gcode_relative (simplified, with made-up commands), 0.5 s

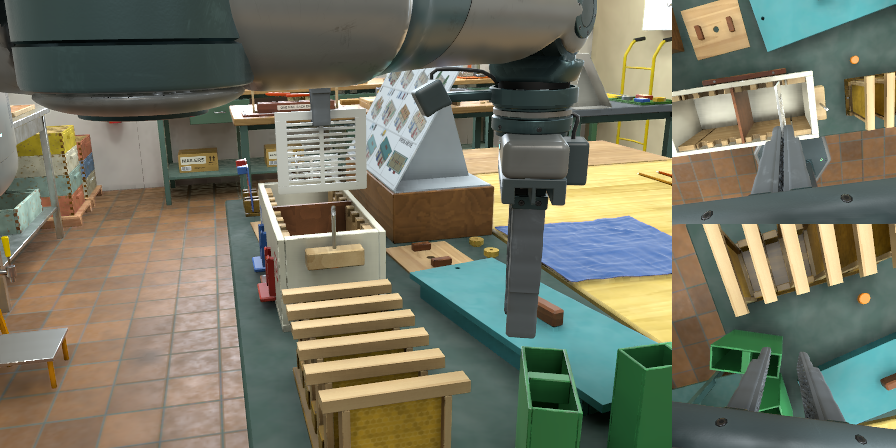R 585 -495 146, 0 0 -100, 54 84 0, 35. L 532 -107 284, 0 1 -100, -16 -99 -1, 2. Base. Camera 253 -933 393, 32 90 -29, 94 -35 -3

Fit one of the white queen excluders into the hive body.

T1 G91 G1 X0.3 Y0.4 Z0.0
T2 G91 G1 X-1.2 Y-4.5 Z-15.7 A0.0 B0.0 C0.0 S0.0
